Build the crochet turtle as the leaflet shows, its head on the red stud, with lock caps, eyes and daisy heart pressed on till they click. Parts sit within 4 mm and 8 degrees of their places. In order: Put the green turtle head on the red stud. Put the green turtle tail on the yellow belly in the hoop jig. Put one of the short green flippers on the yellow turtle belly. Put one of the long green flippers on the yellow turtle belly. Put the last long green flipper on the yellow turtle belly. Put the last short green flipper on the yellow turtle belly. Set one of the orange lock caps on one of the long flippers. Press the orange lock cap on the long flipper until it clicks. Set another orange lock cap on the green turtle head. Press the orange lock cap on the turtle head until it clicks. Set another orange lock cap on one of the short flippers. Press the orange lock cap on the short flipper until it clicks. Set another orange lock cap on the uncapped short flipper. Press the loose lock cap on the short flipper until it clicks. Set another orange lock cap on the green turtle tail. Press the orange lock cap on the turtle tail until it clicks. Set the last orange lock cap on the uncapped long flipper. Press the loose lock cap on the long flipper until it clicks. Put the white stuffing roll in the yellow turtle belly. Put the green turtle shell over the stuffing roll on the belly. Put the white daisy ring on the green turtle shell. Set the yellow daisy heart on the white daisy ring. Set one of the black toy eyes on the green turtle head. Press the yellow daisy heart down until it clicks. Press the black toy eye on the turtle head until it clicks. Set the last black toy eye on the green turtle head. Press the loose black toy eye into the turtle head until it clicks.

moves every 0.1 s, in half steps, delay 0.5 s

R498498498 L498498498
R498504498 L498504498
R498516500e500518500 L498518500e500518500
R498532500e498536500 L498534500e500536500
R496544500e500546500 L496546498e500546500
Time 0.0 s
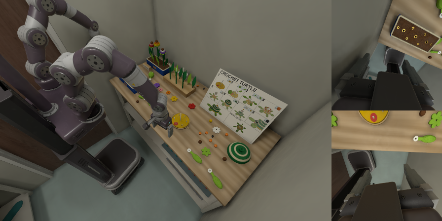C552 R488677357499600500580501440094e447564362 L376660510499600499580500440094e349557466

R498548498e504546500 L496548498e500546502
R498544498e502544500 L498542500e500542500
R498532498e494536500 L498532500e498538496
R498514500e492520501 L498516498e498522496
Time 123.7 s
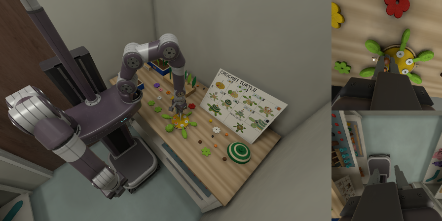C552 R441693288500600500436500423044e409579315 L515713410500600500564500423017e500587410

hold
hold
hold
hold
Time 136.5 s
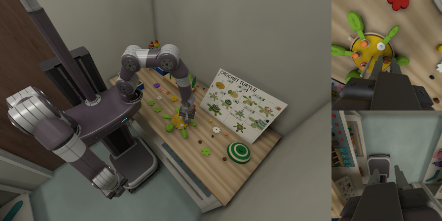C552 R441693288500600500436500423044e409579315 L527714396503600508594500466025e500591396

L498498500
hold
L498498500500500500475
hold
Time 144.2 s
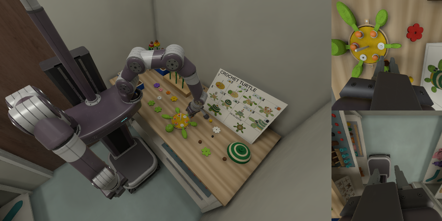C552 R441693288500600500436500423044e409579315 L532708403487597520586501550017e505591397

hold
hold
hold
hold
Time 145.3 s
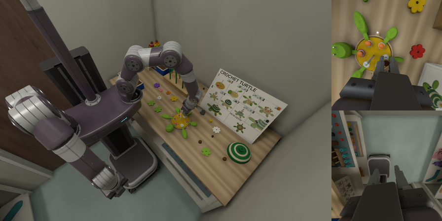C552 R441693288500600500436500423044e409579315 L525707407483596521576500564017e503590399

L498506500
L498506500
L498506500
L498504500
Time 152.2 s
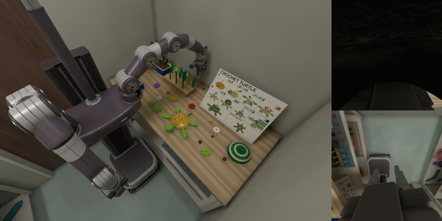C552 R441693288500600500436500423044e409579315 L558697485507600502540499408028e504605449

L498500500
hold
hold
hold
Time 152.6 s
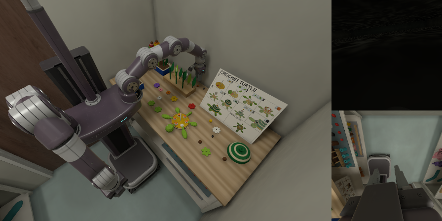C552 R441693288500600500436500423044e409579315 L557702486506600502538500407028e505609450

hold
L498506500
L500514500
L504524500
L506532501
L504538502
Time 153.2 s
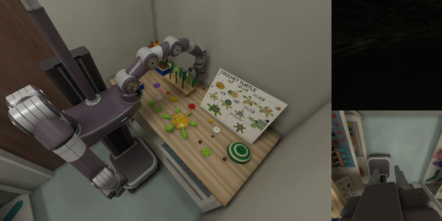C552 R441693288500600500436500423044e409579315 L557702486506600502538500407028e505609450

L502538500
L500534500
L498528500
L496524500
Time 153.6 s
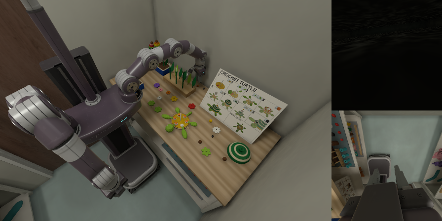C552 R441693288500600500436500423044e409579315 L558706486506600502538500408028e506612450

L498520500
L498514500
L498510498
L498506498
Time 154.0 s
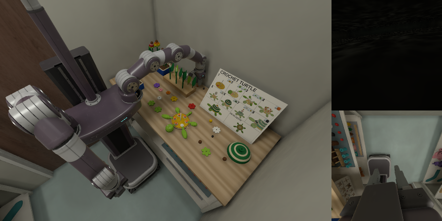C552 R441693288500600500436500423044e409579315 L559715487506600502538500407028e507619451

hold
L498498500
L498498500502500500472
hold
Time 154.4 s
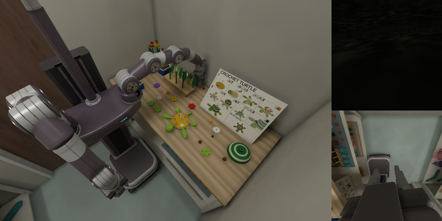C552 R441693288500600500436500423044e409579315 L559719487506600502538500407028e507624452

hold
hold
hold
hold
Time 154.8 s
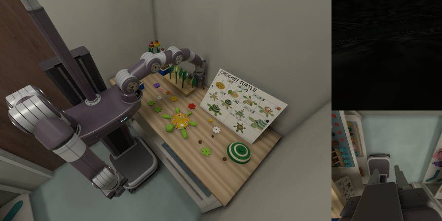C552 R441693288500600500436500423044e409579315 L559720487506600503538500408025e508624452

L496490500
L496482500
L498470498
L498462498
L496450498
L494440499498502500500
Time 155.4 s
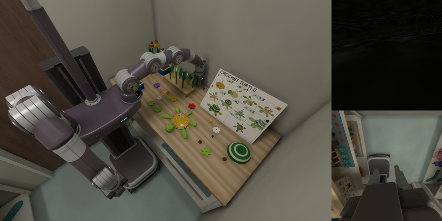C552 R441693288500600500436500423044e409579315 L559720487506600503538500407017e508624451

L497434486500506500500
L502434470502512500500
L513442443502526500500
L519452420502540502500
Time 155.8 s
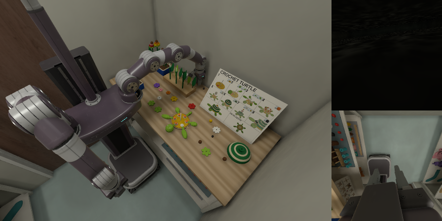C552 R441693288500600500436500423044e409579315 L559713486506600503538501407017e507619451

L508462405504552502500
L490468399502560504500
L472474398500566504500
L462478401500566504500
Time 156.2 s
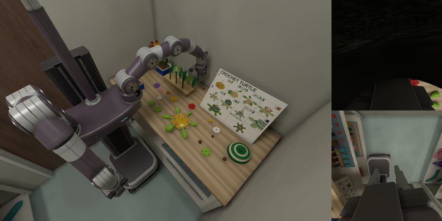C552 R441693288500600500436500423044e409579315 L559700482507600504531501405017e505608448

L456482401500566504500
L456484401500568506500
L456488401500568506500
L454492399500568506500
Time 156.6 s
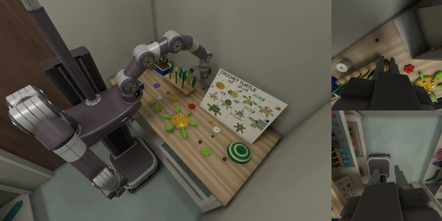C552 R441693288500600500436500423044e409579315 L561692462507600503491504400017e505596437

L454494399498568504500
L456494399498568504500
L456498399498568504500
L454502399496570504500
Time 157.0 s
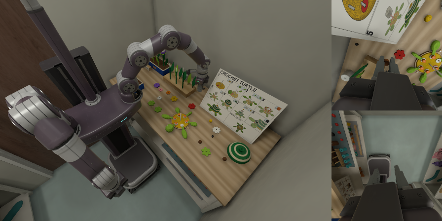C552 R441693288500600500436500423044e409579315 L551688438505600501439504421017e499583423

L452508402496572504500
L450514406496572502500
L443526412494574502500
L435536423494576502500
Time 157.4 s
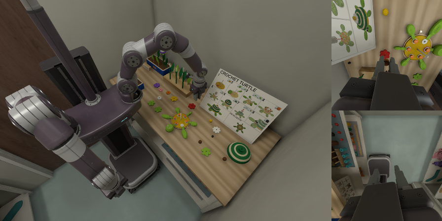C552 R441693288500600500436500423044e409579315 L542688416502600500408502460017e495577412

L433548447494568500500
L437554469494556500500
L453550486496538500500
L470542496498524500500
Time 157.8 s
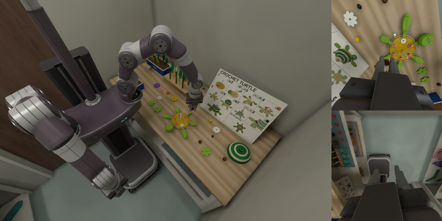C552 R441693288500600500436500423044e409579315 L532691396499600497401499513017e492576402

L482532501498512500500
L492520501498506500500
L496510500
L496506500
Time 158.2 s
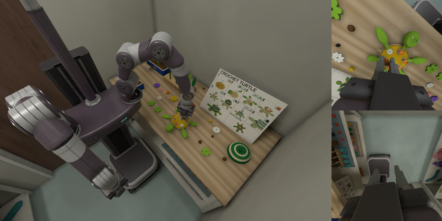C552 R441693288500600500436500423044e409579315 L520701388497600495413500550017e493579397

hold
hold
hold
hold
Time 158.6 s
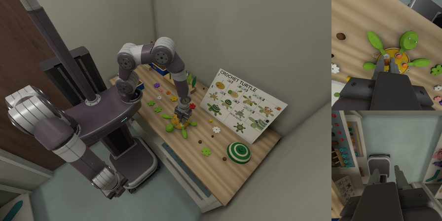C552 R441693288500600500436500423044e409579315 L517707388496600494418500558017e495584396

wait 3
L498508500
L498520502
L498522502
L498518500
L498512500
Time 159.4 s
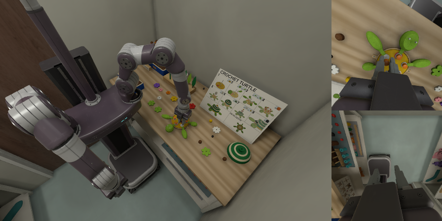C552 R441693288500600500436500423044e409579315 L517708388496600494418500557017e495585396

L498508500
L498506500
L498504500
L498504500
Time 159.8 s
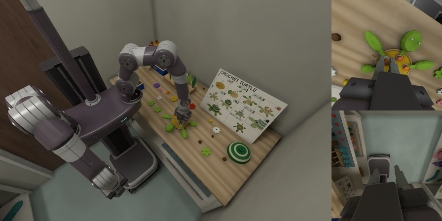C552 R441693288500600500436500423044e409579315 L517712388496600494418500557017e497587396

L498504500
hold
hold
hold
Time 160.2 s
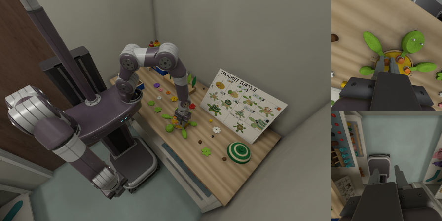C552 R441693288500600500436500423044e409579315 L517714388496600494418500557017e498590396

hold
hold
L498498500500500500510
L498498500500500500508
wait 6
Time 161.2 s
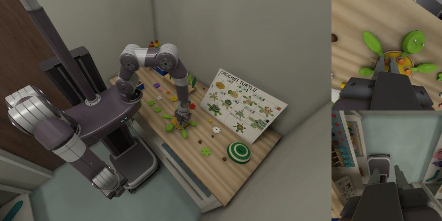C552 R441693288500600500436500423044e409579315 L517715388496600494418500557017e499591396

L498494504502500498500
L500486506506500496500
L500484506508500495500
L500490504508500495500
L500494502506500496500
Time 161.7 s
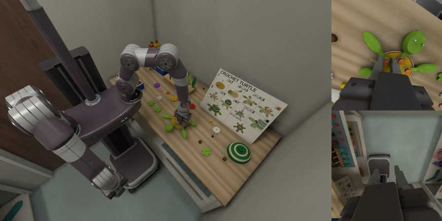C552 R441693288500600500436500423044e409579315 L517715388496600494418500557025e499591396

L500496502
hold
hold
L498498500500500500475
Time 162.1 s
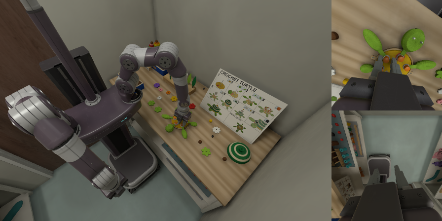C552 R441693288500600500436500423044e409579315 L518713389499600499418500557025e498588394

hold
hold
hold
L498502500
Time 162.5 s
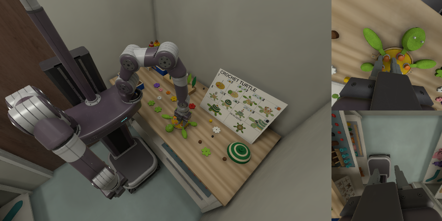C552 R441693288500600500436500423044e409579315 L518712389500600500418500557025e498588394

L498508500
L498512500
L498514500
L496520502
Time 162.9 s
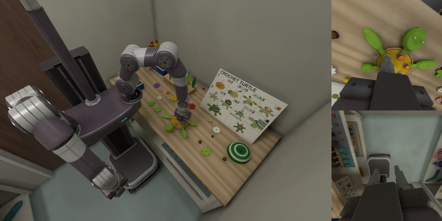C552 R441693288500600500436500423044e409579315 L518712389500600500418500557000e498588394

L496524502
L496526500
hold
hold
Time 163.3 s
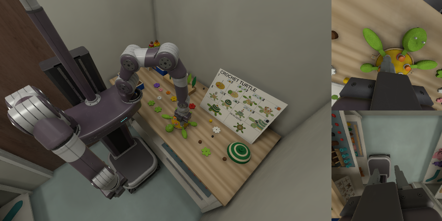C552 R441693288500600500436500423044e409579315 L518713389500600500418500557000e499589394

hold
hold
hold
hold
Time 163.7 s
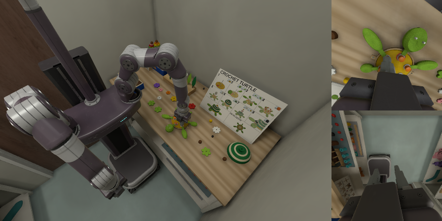C552 R440693288500600500436500423044e409579315 L518714389501600500418501557000e499589394

hold
hold
hold
hold
hold
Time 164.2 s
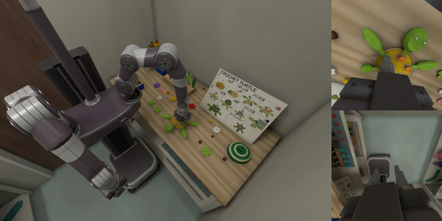C552 R440693288500600500436500423044e409579315 L518714389501600500418501557000e499589394

hold
hold
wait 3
L496510502
L496494502
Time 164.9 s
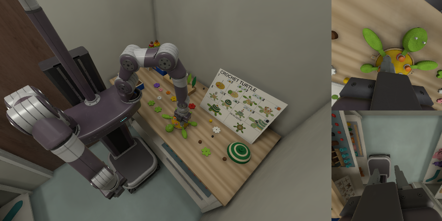C552 R440693288500600500436500423044e409579315 L518714389501600500418501557000e499589394

L496478500
L498460500500498500500
L498446502500492498500
L499436506502486500500
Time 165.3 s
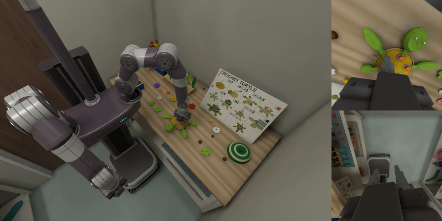C552 R440693288500600500436500423044e409579315 L518714389501600500418501557000e499589394

L503428512502480500500
L502426522502470498500
L495424541502458498500
L489424561502448498500
